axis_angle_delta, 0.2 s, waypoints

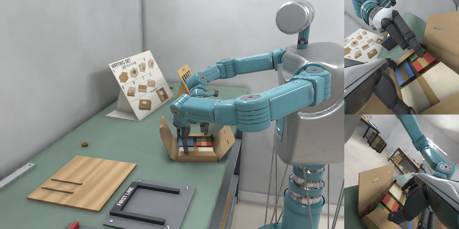R 442 138 63, -6 26 -96, -24 93 27, 47, tips 15 5 124, 15 91 126, 6 44 74. L 514 197 20, 0 0 -100, -27 96 0, 96, tips 16 37 106, 21 -130 106, 4 -131 108. Base. Camera 336 1349 583, 18 -92 -35, -98 -19 -1

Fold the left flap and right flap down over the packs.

right position: -2.0 -0.3 4.1; rotation: 0.46 -0.46 -0.76 4.3; gripper: 4.9; thumb: 0.0 -0.1 0.0; middle: 0.0 0.0 0.0
left position: 0.0 0.0 -0.1; rotation: -0.97 0.01 -0.26 0.3; thumb: 0.0 -0.1 0.1; index: 0.0 0.0 0.0; middle: 0.0 0.0 0.0
base: 0.0 0.0 0.0
